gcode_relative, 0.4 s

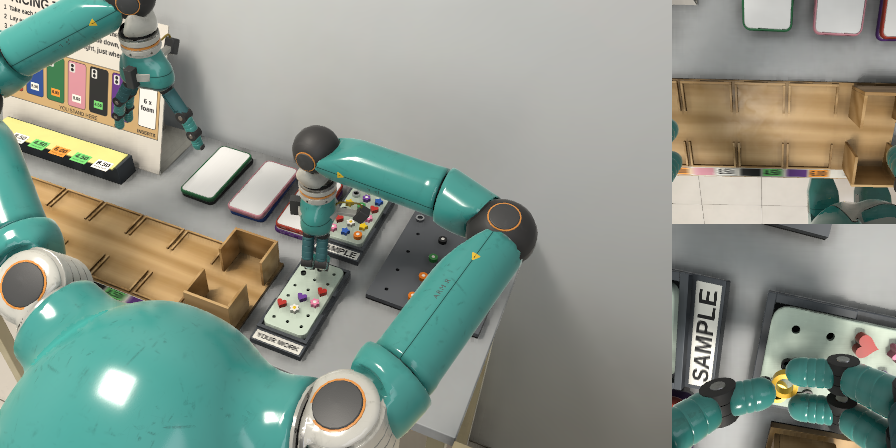R 450 -15 50, 1 -1 -100, -96 -29 0, 6, tips 0 -13 129, 12 9 131, -12 10 131. L 427 266 245, 0 0 -100, 0 -100 0, 126, tips 0 75 145, 12 -74 147, -12 -74 147. Base. Camera -287 -416 928, 65 33 -69, 45 -89 0

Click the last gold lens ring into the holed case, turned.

T1 G91 G1 X-1.0 Y0.3 Z-4.6 A-0.3 B0.4 C0.2 S0.0
